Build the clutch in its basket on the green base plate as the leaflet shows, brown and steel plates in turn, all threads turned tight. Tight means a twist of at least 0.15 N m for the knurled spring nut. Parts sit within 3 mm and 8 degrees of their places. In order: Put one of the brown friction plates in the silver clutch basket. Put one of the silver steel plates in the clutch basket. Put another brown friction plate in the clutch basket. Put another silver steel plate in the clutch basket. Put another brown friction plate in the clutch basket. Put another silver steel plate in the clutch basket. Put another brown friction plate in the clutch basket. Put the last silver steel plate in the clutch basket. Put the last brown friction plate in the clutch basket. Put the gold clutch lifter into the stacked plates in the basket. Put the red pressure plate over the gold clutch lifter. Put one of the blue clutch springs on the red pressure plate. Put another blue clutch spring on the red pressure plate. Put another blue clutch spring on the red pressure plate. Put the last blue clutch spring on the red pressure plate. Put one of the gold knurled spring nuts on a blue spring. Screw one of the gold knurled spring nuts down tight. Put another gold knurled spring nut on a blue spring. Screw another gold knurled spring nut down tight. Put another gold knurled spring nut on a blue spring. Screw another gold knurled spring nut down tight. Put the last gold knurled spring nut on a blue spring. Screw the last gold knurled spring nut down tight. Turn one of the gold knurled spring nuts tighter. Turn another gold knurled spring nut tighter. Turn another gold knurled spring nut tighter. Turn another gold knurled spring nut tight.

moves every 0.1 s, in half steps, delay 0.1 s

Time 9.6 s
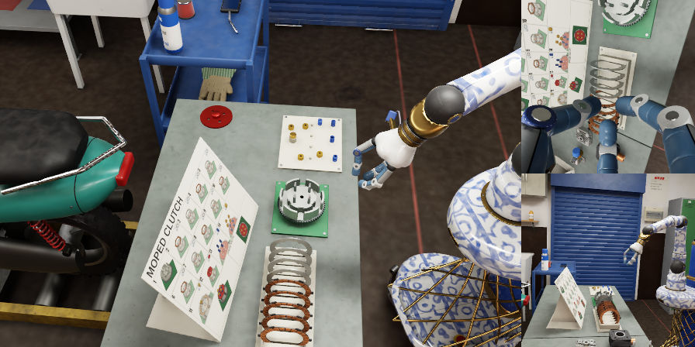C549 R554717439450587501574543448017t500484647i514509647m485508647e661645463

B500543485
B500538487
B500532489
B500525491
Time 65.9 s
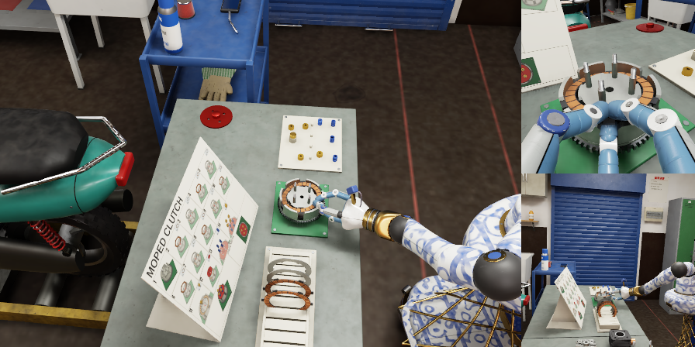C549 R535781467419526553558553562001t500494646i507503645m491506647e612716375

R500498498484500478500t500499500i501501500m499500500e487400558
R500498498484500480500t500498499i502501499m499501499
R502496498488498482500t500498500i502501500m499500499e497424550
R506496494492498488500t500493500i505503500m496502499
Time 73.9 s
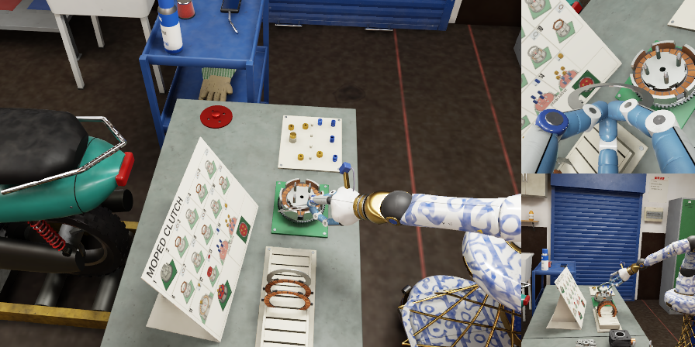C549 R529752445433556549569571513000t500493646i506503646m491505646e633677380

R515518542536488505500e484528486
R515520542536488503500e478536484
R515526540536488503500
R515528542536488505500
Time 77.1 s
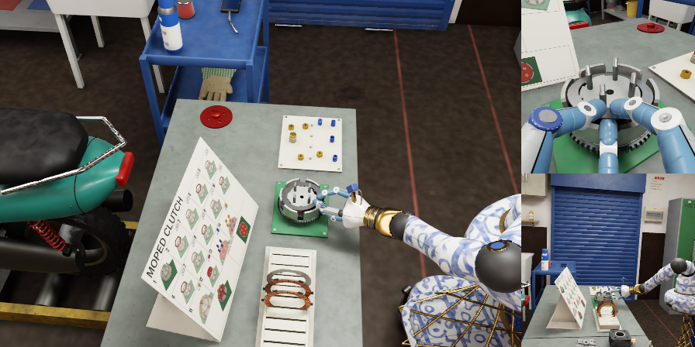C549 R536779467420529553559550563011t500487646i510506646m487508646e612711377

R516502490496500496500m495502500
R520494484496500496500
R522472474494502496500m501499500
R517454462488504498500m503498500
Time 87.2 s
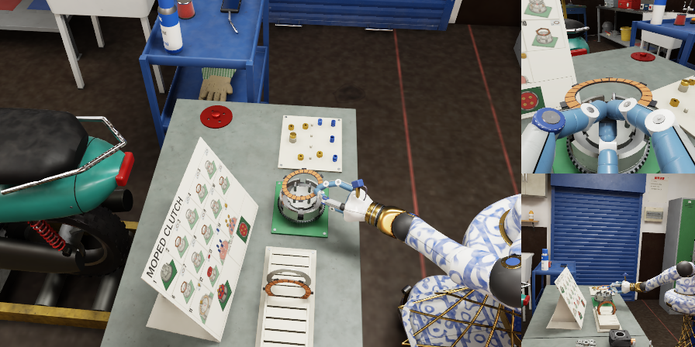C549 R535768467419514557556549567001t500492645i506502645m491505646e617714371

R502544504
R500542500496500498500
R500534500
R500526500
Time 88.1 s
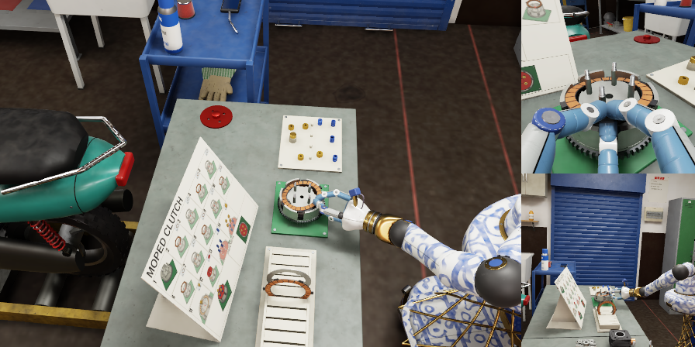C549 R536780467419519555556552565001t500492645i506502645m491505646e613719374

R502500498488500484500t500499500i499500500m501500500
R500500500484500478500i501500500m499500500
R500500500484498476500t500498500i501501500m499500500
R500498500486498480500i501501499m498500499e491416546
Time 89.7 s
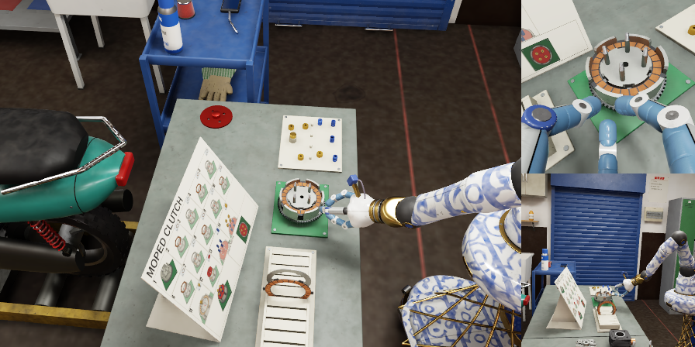C549 R540772455431558544573555541017t500484647i514508646m485508646e621670399

R485486456464512495500e520474524
R485486458466512494500
R483486458466514496500
R483486458464514497500
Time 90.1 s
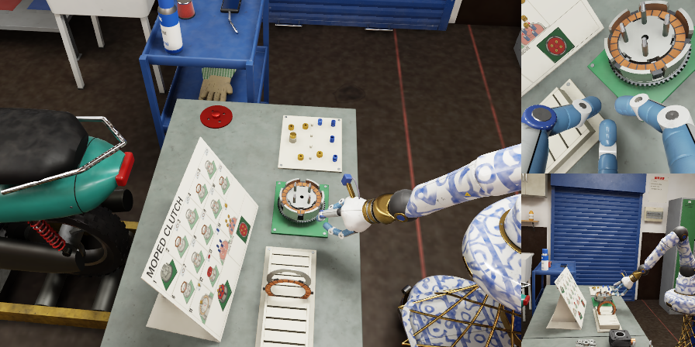C549 R537770445437570534578560519017t500484647i514508646m485508646e626664404

R483486458464512497500
R485486460466512494500
R485486458466512494500
R485486456464512497500
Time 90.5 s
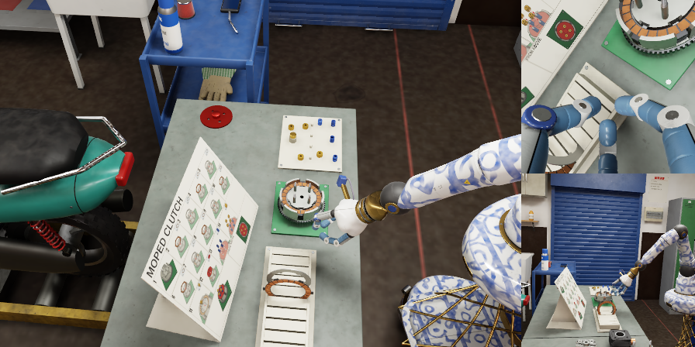C549 R534767436442579520580560496017t500484647i514508646m485508646e627662407

R485486460464512497500
R485486460464512495500
R485488458464512495500
R485488458464512497500
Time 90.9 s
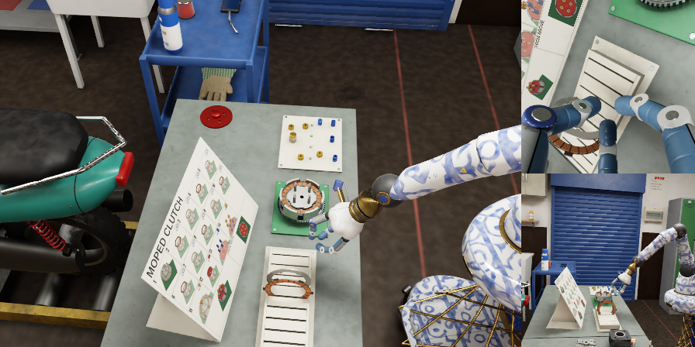C549 R531765427446584504581553474017t500484647i514508646m485508646e627660412

R483486460466512496500
R483488460466512496500
R483492460468512496500
R484500468474510496500
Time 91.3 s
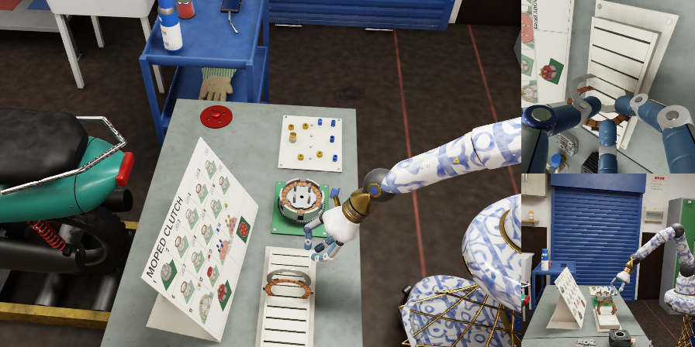C549 R528762417449585487579541454017t500484647i514508646m485508646e625660415

R484510476482506498500
R490508486490502500500
R496504496496500500500
hold
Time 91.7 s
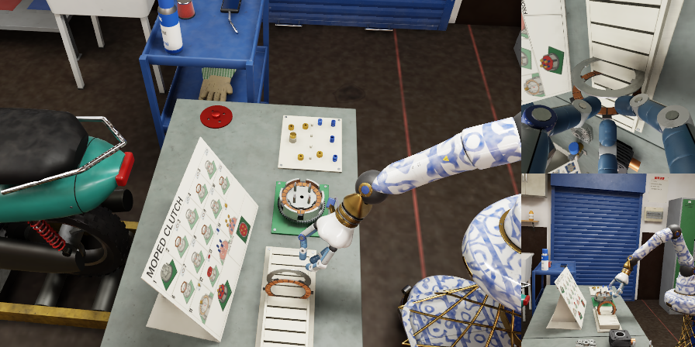C549 R525763412449583478577533445017t500484647i514508646m485508646e621662417

hold
hold
hold
R502500502
hold
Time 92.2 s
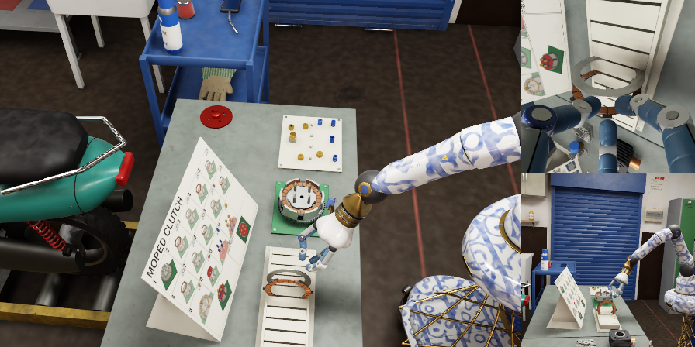C549 R525763412449583478577532445017t500484647i514508646m485508646e621662417

hold
hold
R490518496500502500500
R478538494500504502500
R476540492
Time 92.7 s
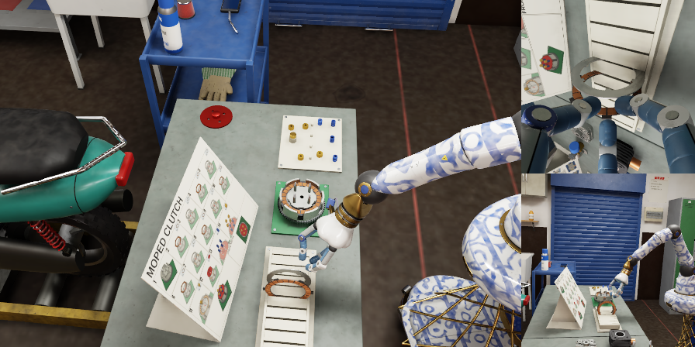C549 R525765412449583478577532445017t500484647i514508646m485508646e620663417

R482530492
R490516496
hold
hold
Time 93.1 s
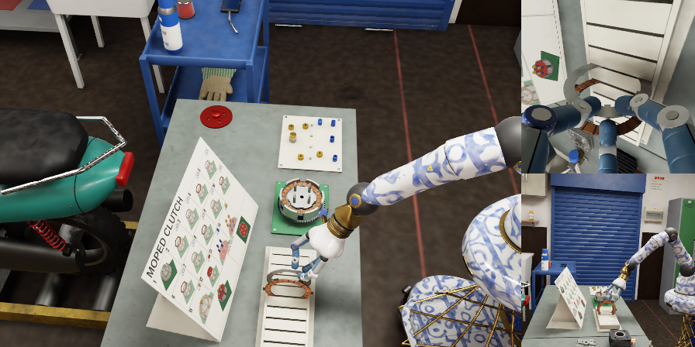C549 R521771410449583479576533444017t500484647i514508646m485508646e615667416

hold
Rt500505500i496498500m504498500
R500500500
Rt500505500i496498500m504498500
Rt500505500i496498500m504498500
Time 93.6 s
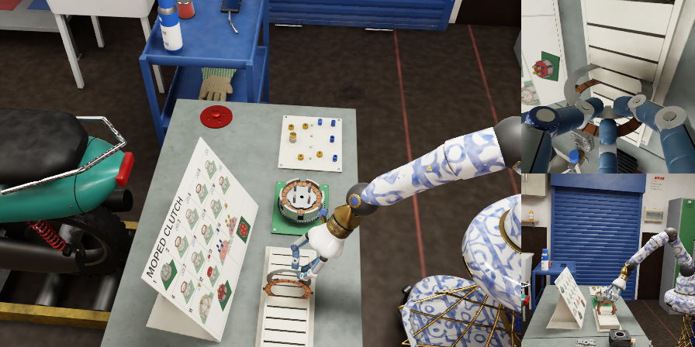C549 R520772410448583479576533444011t500487647i512507647m488507647e615667416

Rt500505500i496498500m504498500
Rt500505500i496498500m501500500
Rt500505500i495498500
Rt500502499i498499499m503498499
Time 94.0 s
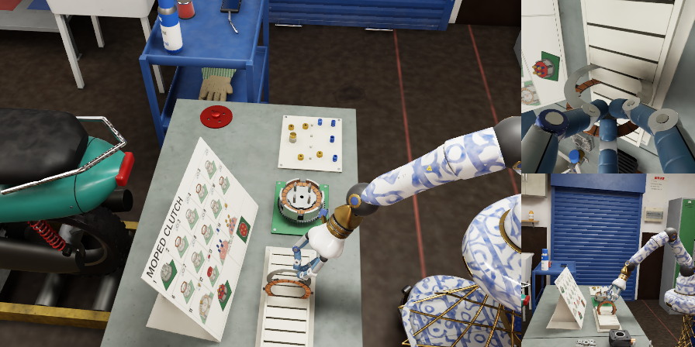C549 R520772410448583479576533444004t500492647i508504647m490506647e615667416

Rt500505497i494496496m508495496
Rt500509494i490494492m514492492
Rt500511493i487492491m516491490
hold
R500492500504502500500i487493492m515491491
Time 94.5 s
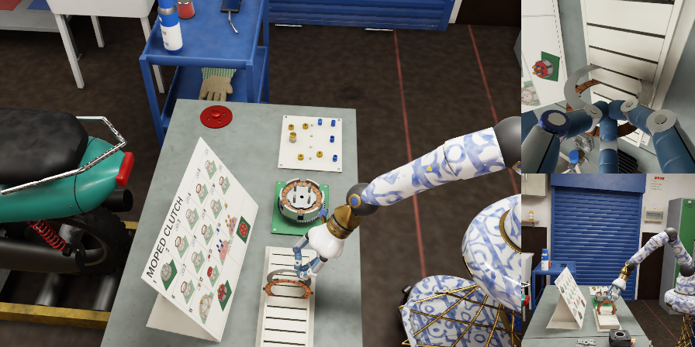C549 R520772410448583479576533444000t500494646i507504646m491506647e615667416

R500480498510506498500
R502468496516510498500
R502462496520512498500
R500460502526512498500
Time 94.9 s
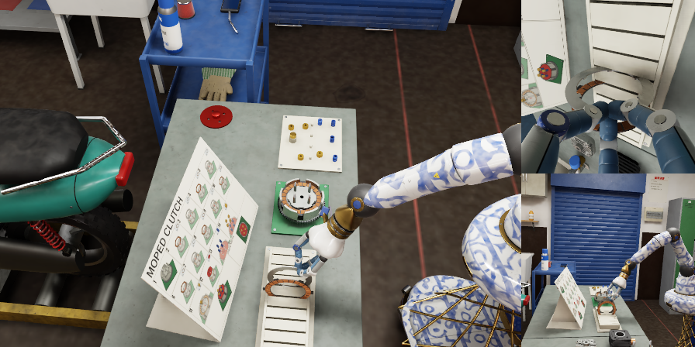C549 R521768410449585486574536443000t500494646i506503646m492505647e618667410

R502462510532510500500
R506466522536504501500
R510476534538496503500
R513486544538492505500
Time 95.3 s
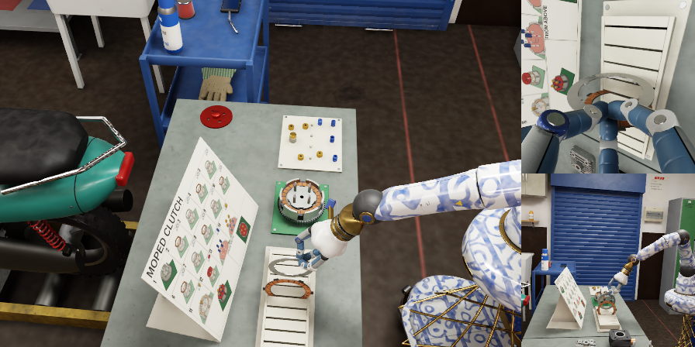C549 R521760413449585507571547447000t500494646i506503646m492505647e625670395

R513490548538490505500
R515492548538488505500e519520460
R515494548538488505500e517524458
R515494548538488503500e515528456
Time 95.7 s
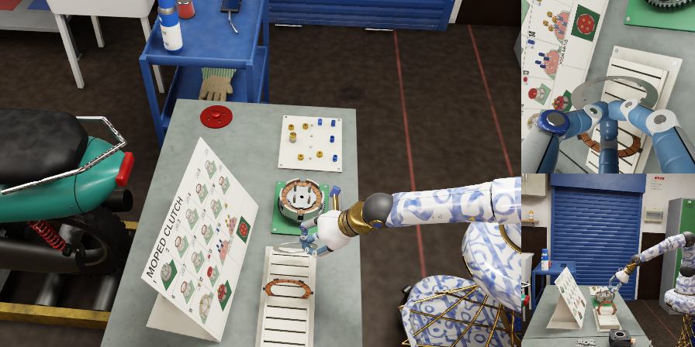C549 R524758423444579525572561467000t500494646i506503646m492506647e629672388

R515494550538488503500e513528460
R515494548538488505500e513528464
R515496548538488505500e512530468
R515496550538488505500
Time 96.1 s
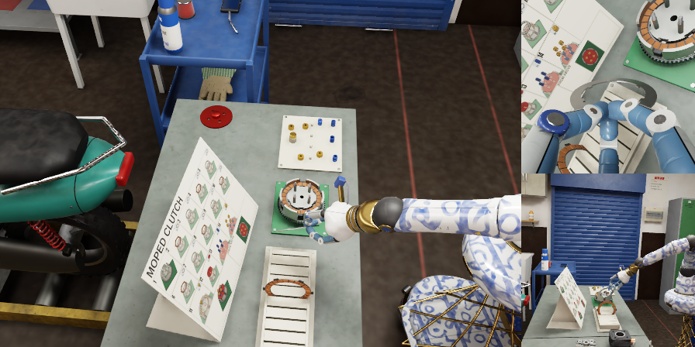C549 R527756433438568539572569492000t500494646i506503646m492506647e632677381

R515496548538488505500
R515498548538488505500
R515500548538488505500
R515502550538490503500e486526488
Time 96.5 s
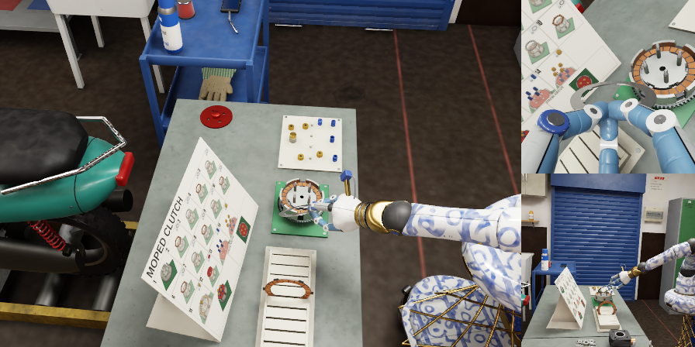C549 R530755444432553550568571518000t500494646i506503646m492506647e633682377

R515504550538490505500e480528490
R515508550538488505500e474538490
R515514548536488505500e470550486
R515526550536488503500e460568487
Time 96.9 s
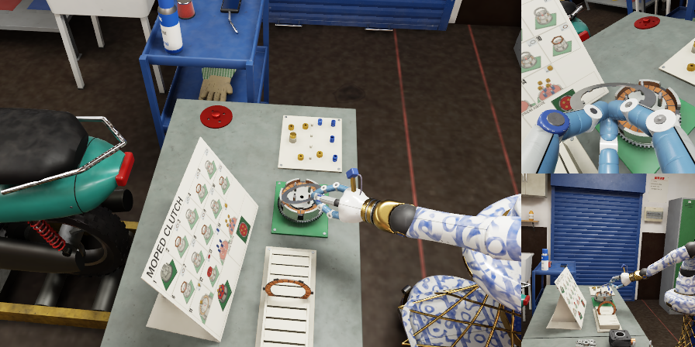C549 R532755453427538557564566539000t500494646i506503646m492506647e629687375

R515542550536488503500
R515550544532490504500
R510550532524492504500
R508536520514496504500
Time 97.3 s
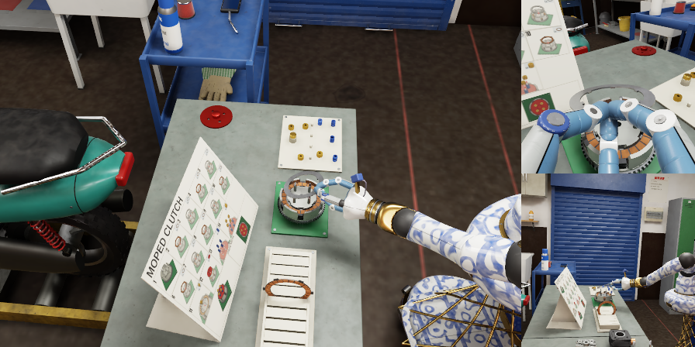C549 R535763465420519558558553562000t500494646i506503646m492506647e620704372

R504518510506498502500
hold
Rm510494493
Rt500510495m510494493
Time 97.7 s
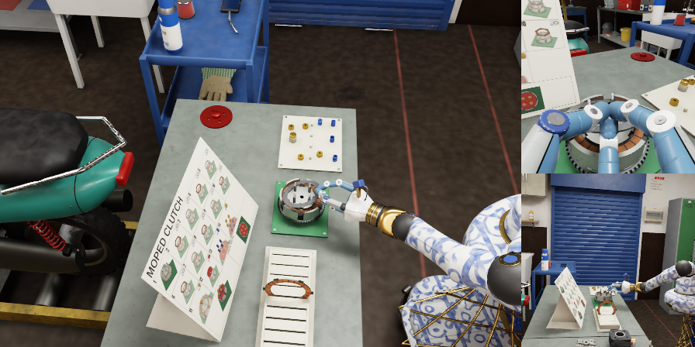C549 R536768467419514557555550567000t500494646i506504646m496503645e617713372

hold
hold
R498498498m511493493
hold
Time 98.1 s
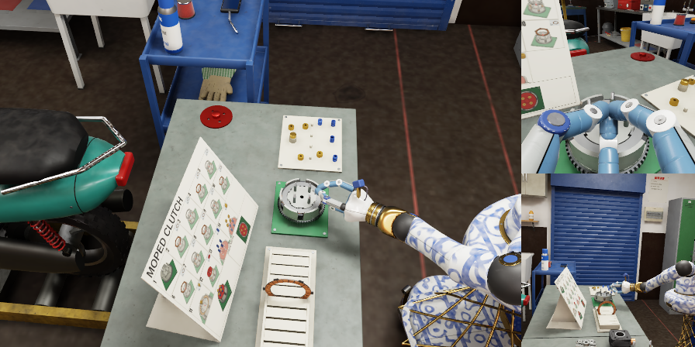C549 R536768467419514557555550567000t500494646i506504646m495504645e617713372

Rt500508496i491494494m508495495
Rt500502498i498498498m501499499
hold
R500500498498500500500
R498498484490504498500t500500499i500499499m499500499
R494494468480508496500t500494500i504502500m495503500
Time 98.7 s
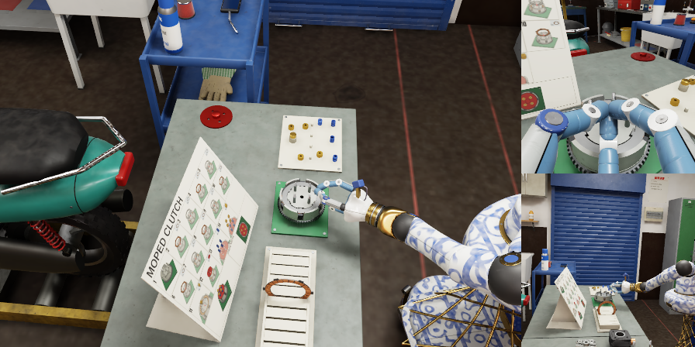C549 R536768467419514557555550567000t500493646i507504646m494504645e617713372

R491492454472510496500t500491501i507504501m492504502e532436498
R491490448466510496500t500492501i507504501m493504502e536432501
R491490444464512497500i504503501m496502501
R491490444464512495500
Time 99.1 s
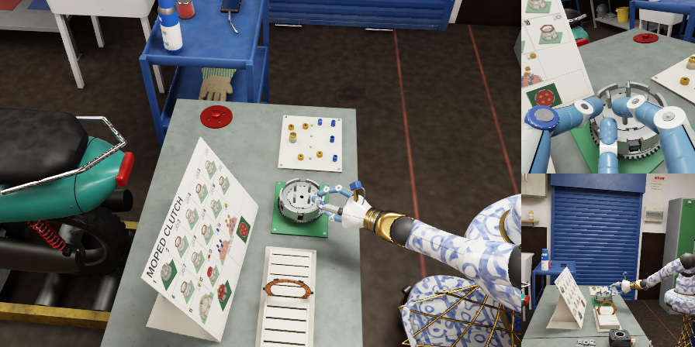C549 R534767458423527558560560553014t500485647i513507646m487508647e623701372

R489490446464512495500
R489490446464512495500
R489490446464512495500
R489492444464512495500
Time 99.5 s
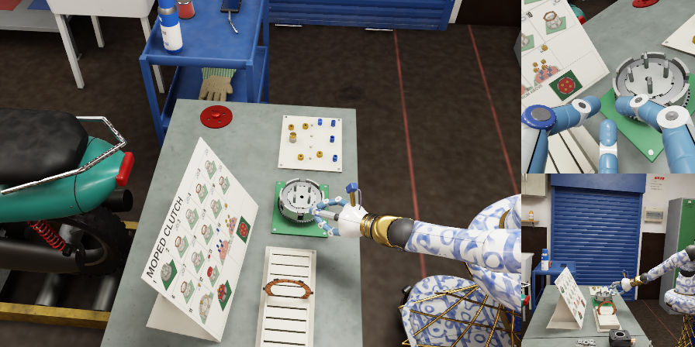C549 R533765447429545555567569530018t500483647i514508647m486509647e630690373

R489492446464512495500
R489490446464512497500
R491490448464512497500
R491490446464512495500
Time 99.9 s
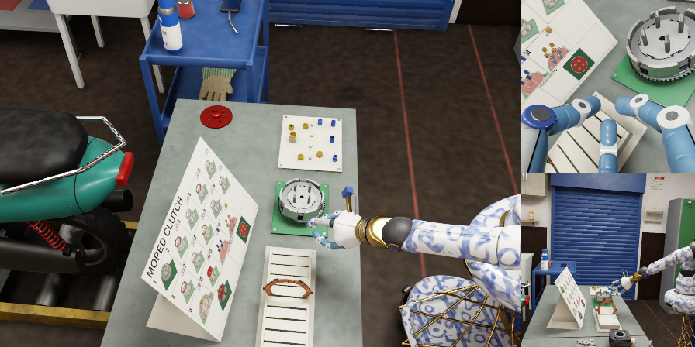C549 R531764434436561547571571505018t500483647i514508647m486509647e634687372

R491490446466512494500
R489492448466512494500e496480516
R489492448464512495500e492474522
R489490450462512497500e492476522
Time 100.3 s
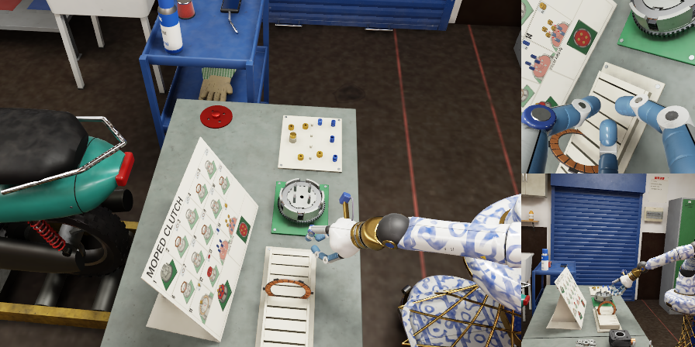C549 R529762422442573535573566481018t500483647i514508647m486509647e635684374

R491492448464510497500e492480520
R491492446464510495500e490480522
R489494448464510495500
R489496452466510496500
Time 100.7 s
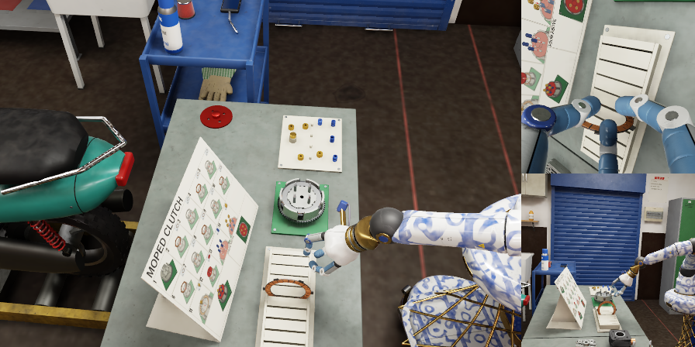C549 R527761411447583519572556459018t500483647i514508647m486509647e633680377

R487504464474508496500
R486512474482506498500
R490510488490504498500
hold
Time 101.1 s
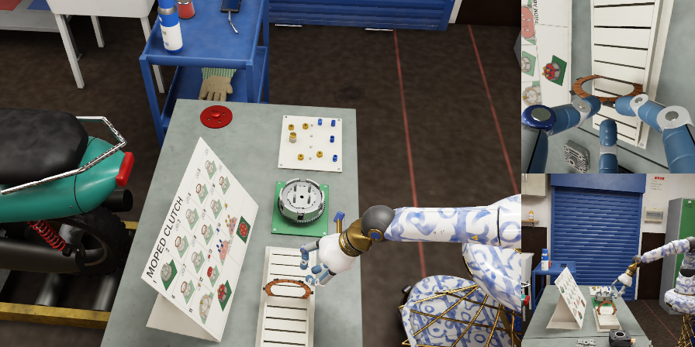C549 R525762402450586506570544445018t500483647i514508647m486509647e630679381

hold
R500500500
hold
Re498484516
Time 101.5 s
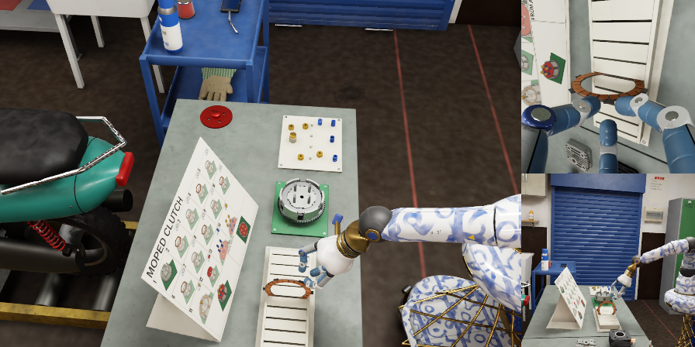C549 R524762402450587504570543444018t500483647i514508647m486509647e629679381

Re495464540
R500500502e491454554
Re491458556
R500498498e491464554
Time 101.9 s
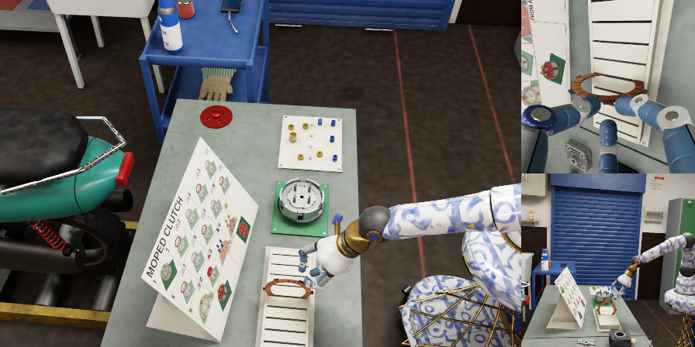C549 R524763402450587505570543443018t500483647i514508647m486509647e628674388

Re491470552
Re491474550
Re491480548
R500500500500498500500
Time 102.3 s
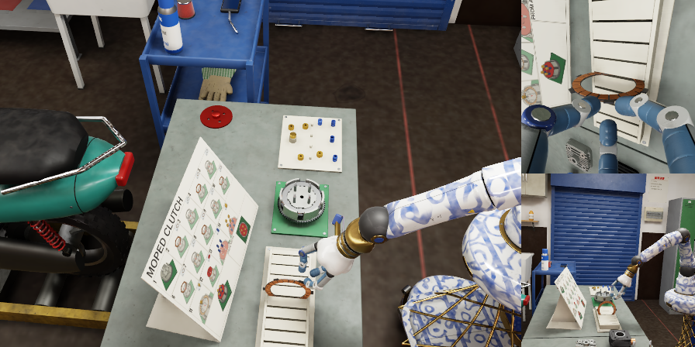C549 R524763402450587505570543443018t500483647i514508647m486509647e626667399

R500498500e496492518
hold
hold
hold
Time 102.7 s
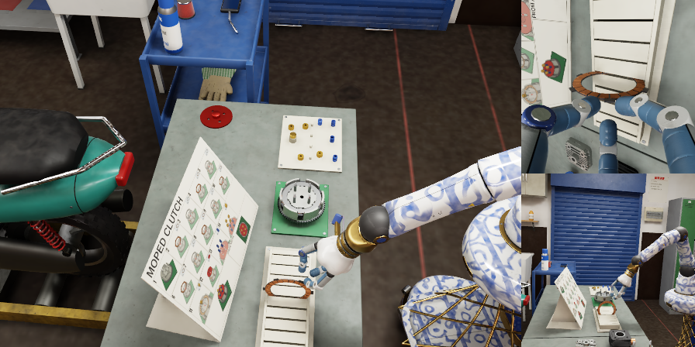C549 R524762402450587504570543444018t500483647i514508647m486509647e625665403

R492520500498502500500
R482538500498504502500e476526484
R478542500e476532478
R482532500e480526482
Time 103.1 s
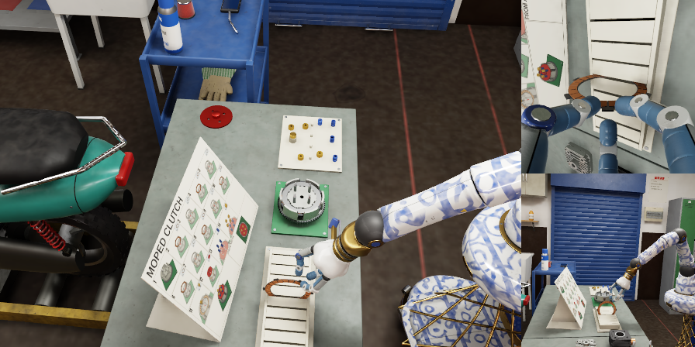C549 R522768402450586504569543442018t500483647i514508647m486509647e622668402

R492516502e488514492
Re496504498
R500500500
hold
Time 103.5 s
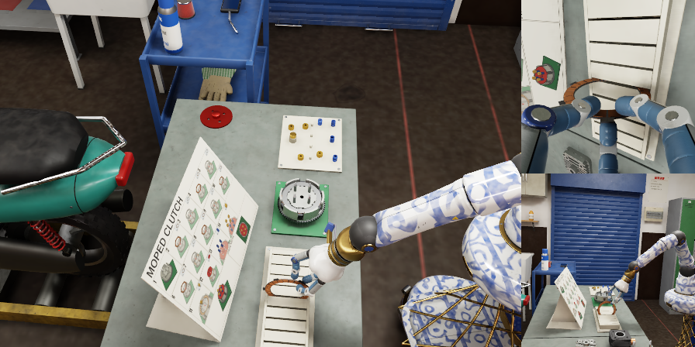C549 R520771402450586504569543442018t500483647i514508647m486509647e619671400

Rt500503500i498498500m502498500
Rt500505500i496497500m504497500
Rt500505500i495497500m504497500
Rt500505500i495497500m505498500
Rt500505500i495497500m505498500
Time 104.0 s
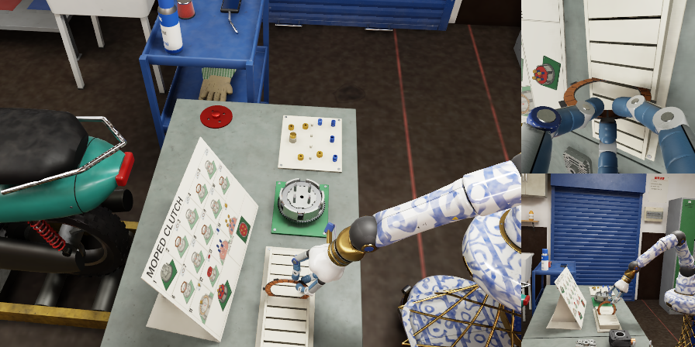C549 R520771402449586504569543442010t500487647i511506647m489506647e619671400

Rt500506500i495497500m501500500
Rt500502499i498499499m503498499
Rt500504497i493497496m509495495
Rt500508494i489495492m514492491
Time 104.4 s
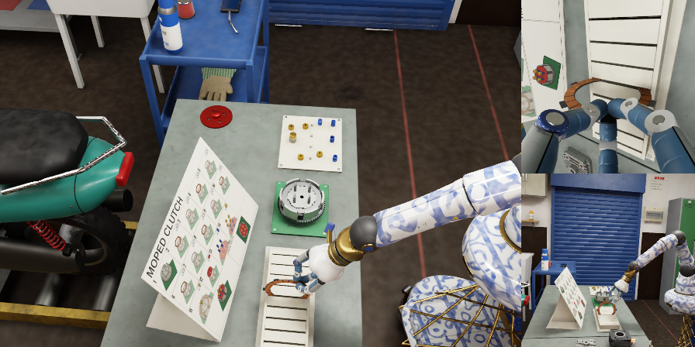C549 R520771402449586504569544442004t500491648i508504648m489506648e619671400

Rt500511494i486494491m516491490
R500494500t500510495
R500472500i488495493m514491491e514494494
R500450502e524490484
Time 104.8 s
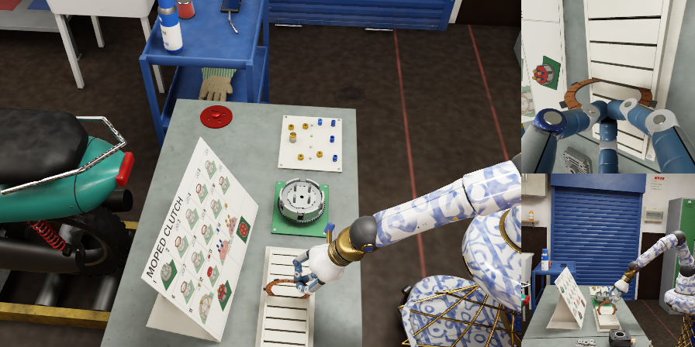C549 R520771402449586504569543442001t500492646i506503646m491505647e619671400

R504444516510496500500e532492474
R508452530520494502500e533500464
R511470542528490504500e531510456
R513484550534488504500e527518452
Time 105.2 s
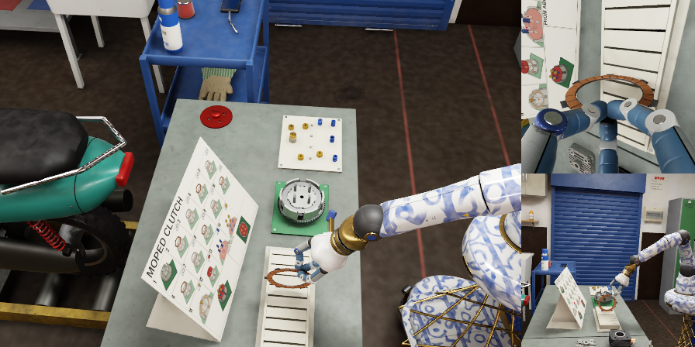C549 R521760405449585509570548447001t500492646i506502646m491505647e625670395

R515492554538490503500e523524448
R515494554538490503500i487496493e523530448
R515494554538488505500e521534448
R515494556538488505500e519536450
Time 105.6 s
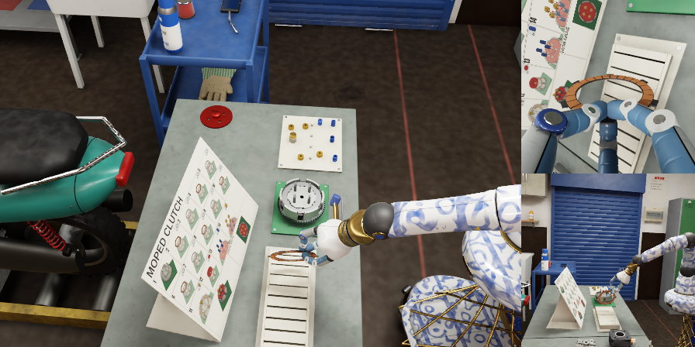C549 R524757416445580525572561467001t500492646i506503646m491505647e630674386

R515494556538488505500e517536456
R515496554536490503500e513536462
R515498554536490503500e512534466
R515498554538488505500
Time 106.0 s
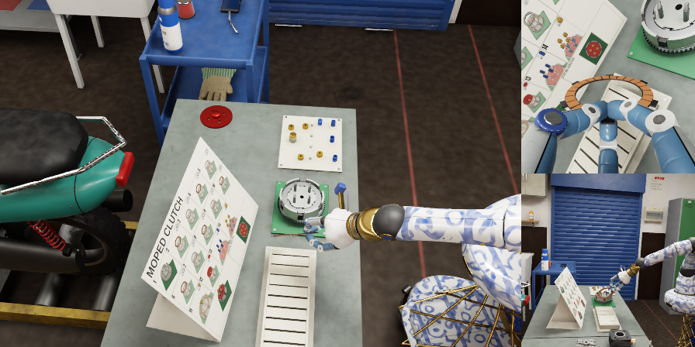C549 R526756428439569540572569491001t500492646i506503646m491505647e634680377

R517498554538488505500
R517498554536488503500
R515500554536488503500i487497493m514490490
R515502554536490505500
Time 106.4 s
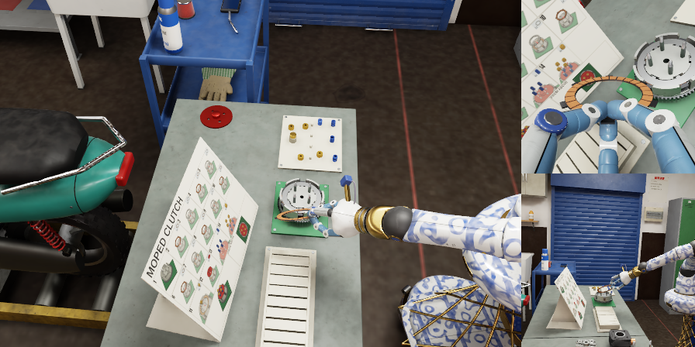C549 R529755440433554550569570516001t500492646i506503646m491505647e635684374

R515504554536490505500
R517508554536488505500e476528496
R517514556536488503500
R515518556536488503500
